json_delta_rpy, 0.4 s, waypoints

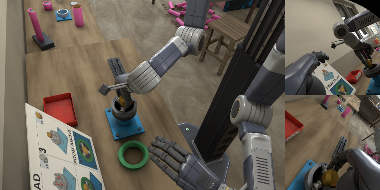R 428 -6 139, 0 0 -100, 5 -100 0, 38, tips 15 20 124, 24 73 125, 6 73 125, -10 41 66, -21 39 59. L 387 281 205, 32 -69 -65, -44 51 -74, 96, tips 15 26 114, 21 -121 115, 4 -121 116, -13 -121 112, -29 -118 92. Base. Camera 578 496 761, -26 -61 -75, -94 33 6

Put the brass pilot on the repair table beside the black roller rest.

{"right": {"position": {"x": 0.1, "y": 0.0, "z": 0.3}, "rotation": {"roll": -0.1, "pitch": 0.0, "yaw": 0.5}, "grip": 0.17, "thumb": {"thumb_x": 1.0, "thumb_y": 19.3, "thumb_z": -3.5}, "index": {"index_x": -1.6, "index_y": -12.4, "index_z": -1.5}, "middle": {"middle_x": 0.0, "middle_y": -9.6, "middle_z": -2.7}, "ring": {"ring_x": 0.0, "ring_y": -0.1, "ring_z": -0.4}, "little": {"little_x": 0.0, "little_y": 0.0, "little_z": -1.0}}, "left": {"position": {"x": 0.1, "y": 0.3, "z": 0.0}, "thumb": {"thumb_x": 0.2, "thumb_y": 0.9, "thumb_z": -0.5}, "index": {"index_x": 0.5, "index_y": -0.3, "index_z": -0.4}, "middle": {"middle_x": 0.0, "middle_y": -0.1, "middle_z": 0.0}, "ring": {"ring_x": 0.0, "ring_y": -0.1, "ring_z": -0.1}, "little": {"little_x": 0.0, "little_y": -0.5, "little_z": 0.4}}, "base": {"forward": 0.1, "left": 0.0, "turn_left": 0.0}}
